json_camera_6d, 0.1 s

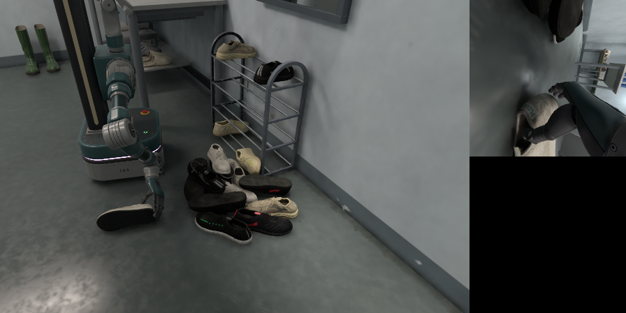R -388 235 1408, -48 87 -10, 82 41 -39, 96, tips 37 -3 122, 21 109 122, 4 110 124, -12 110 120, -28 107 100. Base. Camera 1057, 2 -82 -57
{"arm": {"position": [-0.388, 0.235, 1.408], "rotation": [0.298, 0.276, 0.914, 0.824, 0.409, -0.392], "gripper": 0.096, "thumb": [0.037, -0.003, 0.122], "index": [0.021, 0.109, 0.122], "middle": [0.004, 0.110, 0.124], "ring": [-0.012, 0.110, 0.120], "little": [-0.028, 0.107, 0.100]}, "base": [0.000, 0.000, 0.000]}

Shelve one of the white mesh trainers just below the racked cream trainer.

{"arm": {"position": [-0.388, 0.234, 1.407], "rotation": [0.310, 0.286, 0.907, 0.832, 0.381, -0.405], "gripper": 0.096, "thumb": [0.022, -0.012, 0.122], "index": [0.021, 0.109, 0.122], "middle": [0.004, 0.110, 0.124], "ring": [-0.012, 0.111, 0.120], "little": [-0.028, 0.108, 0.100]}, "base": [0.000, 0.000, 0.001]}
